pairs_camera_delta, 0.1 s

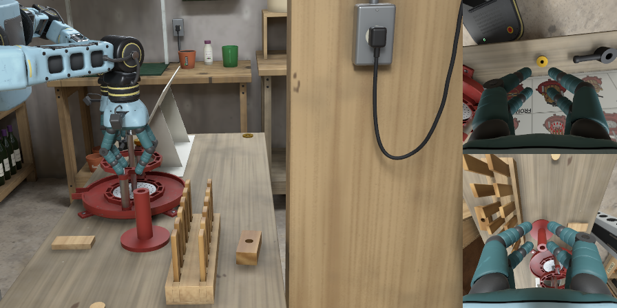R -200 21 1071, 3 94 33, -100 2 3, 22, tips 18 -19 131, 19 19 131, -19 19 131, -19 -19 131. L -372 -62 1718, 3 94 33, 12 -33 94, 24, tips 19 20 131, 19 -20 131, -19 -20 131, -19 20 131. Base. Camera 596, -3 -94 -33

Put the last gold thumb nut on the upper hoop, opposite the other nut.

R: position x=+0 y=+0 z=+0 grip=+1 thumb thumb_x=+0 thumb_y=+0 thumb_z=+0 index index_x=+0 index_y=+0 index_z=+0 middle middle_x=+0 middle_y=+0 middle_z=+0 ring ring_x=+0 ring_y=+0 ring_z=+0 | L: position x=-10 y=+40 z=+19 rotation rx=-0.2 ry=-5.2 rz=-1.8 grip=+1 thumb thumb_x=+0 thumb_y=+0 thumb_z=+0 index index_x=+0 index_y=+0 index_z=+0 middle middle_x=+0 middle_y=+0 middle_z=+0 ring ring_x=+0 ring_y=+0 ring_z=+0 | base forward=+0 left=+0 turn_left=+0.0
